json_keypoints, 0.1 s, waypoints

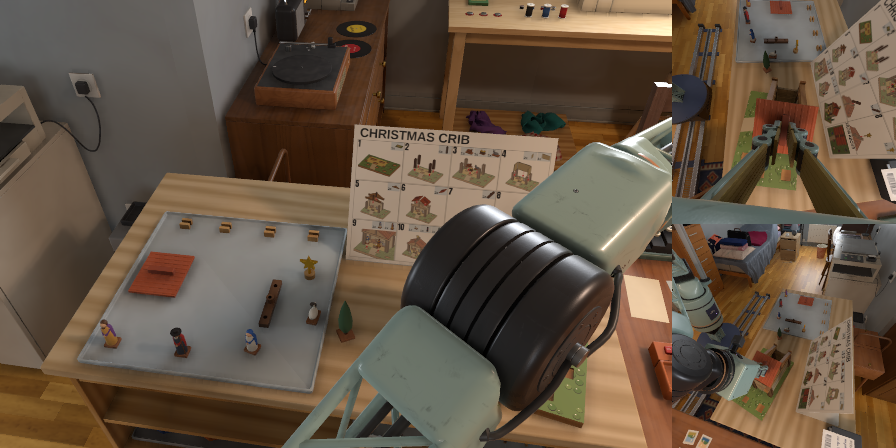R 865 -503 222, 10 47 -88, 98 -20 0, 13. Base. Camera 185 -286 888, 73 13 -67, 16 -99 -2
{"arm": {"points": [853.6, -559.1, 327.3, 849.1, -499.6, 221.9, 881.3, -506.3, 221.9]}, "base": [0.0, 0.0, 0.000]}

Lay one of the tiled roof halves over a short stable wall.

{"arm": {"points": [852.6, -561.5, 309.7, 854.5, -505.0, 203.4, 874.2, -509.1, 203.5]}, "base": [0.0, 0.4, 0.000]}
